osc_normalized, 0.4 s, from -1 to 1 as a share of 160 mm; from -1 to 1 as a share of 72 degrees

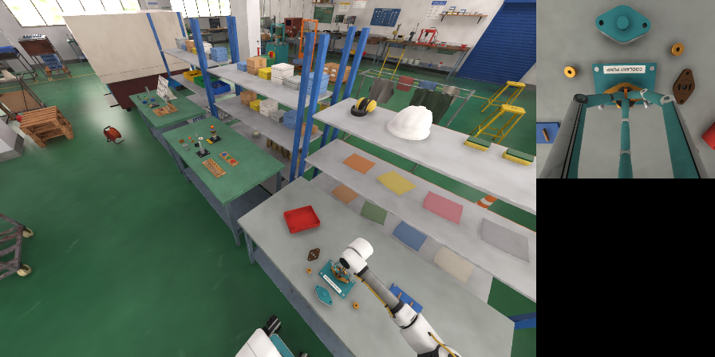R 537 7 945, 0 0 -100, 56 83 0, 2, tips 0 -8 199, 8 4 199, -5 2 199. Base. Camera 37 52 1987, 50 50 -71, 71 -71 0

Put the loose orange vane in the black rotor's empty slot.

[0.007, 0.001, -0.025, 0.000, 0.000, 0.000, 1.00, 0.000, 0.000, 0.000, 0.000, 0.000, 0.000, 0.000, 0.000, 0.000, 0.000, 0.000, 0.000]
